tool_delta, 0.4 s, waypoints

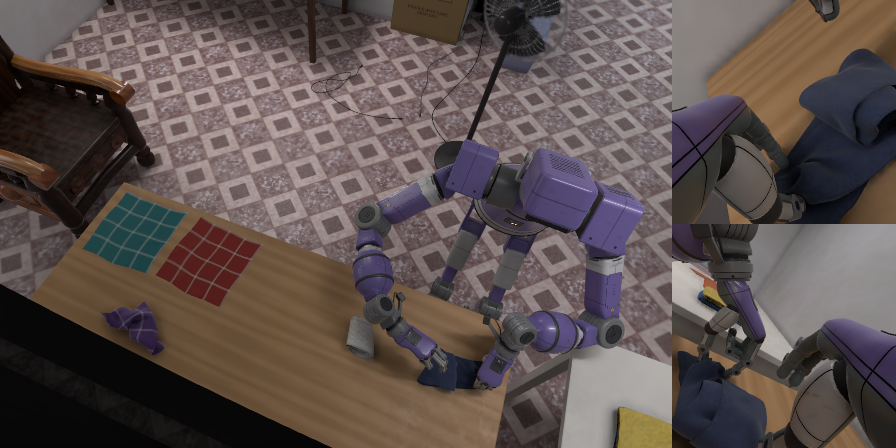R 290 1292 327, 40 85 -35, 65 -53 -55, 58, tips 15 10 125, 23 83 125, 7 83 125, -10 40 66. L 443 1361 297, 0 100 0, 51 0 86, 17, tips 15 -24 124, 15 -69 125, 7 -44 74, -10 -40 66. Base. Camera 2184, 1 86 52, 100 -1 0

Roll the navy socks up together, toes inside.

R500500500500500500499t500500500i500500500m500500500r500500500 L489501449500500509499t500501500i500500500m500499500r500500500 B500500500
